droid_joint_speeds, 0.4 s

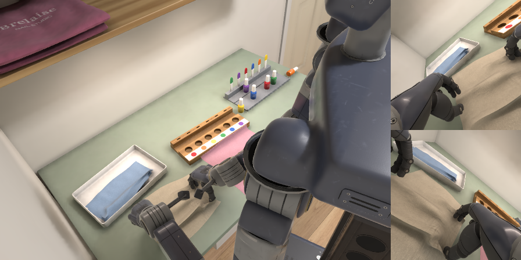R joints 1 16 -73 88 -23 -90 89, 367 41 15, 3 3 -100, 95 -30 2, 69, tips 15 1 123, 24 86 125, 6 85 125, -10 41 65, -21 39 60. L joints 89 42 -112 101 36 -46 7, 440 225 40, 1 -4 -100, -95 32 -3, 22, tips 15 -28 124, 24 -65 125, 6 -65 126, -10 -40 66, -21 -39 60. Torso joints 616. Base. Camera 25 518 895, 41 -58 -70, -86 -51 -8

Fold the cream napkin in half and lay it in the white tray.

[0.00, 0.00, 0.00, 0.00, 0.00, 0.00, 0.00, 0.77, 0.002, 0.075, -0.007, -0.003, -0.034, -0.004, 0.000, -0.033, -0.006, 0.000, 0.000, -0.014, 0.002, 0.002, -0.011, -0.13, 0.01, 0.10, -0.05, 0.05, -0.02, -0.02, 0.78, 0.000, 0.000, 0.000, 0.000, 0.000, 0.000, 0.000, 0.000, 0.000, 0.000, 0.000, 0.000, 0.000, 0.000, 0.000, 0.000, 0.000, 0.000, 0.000]
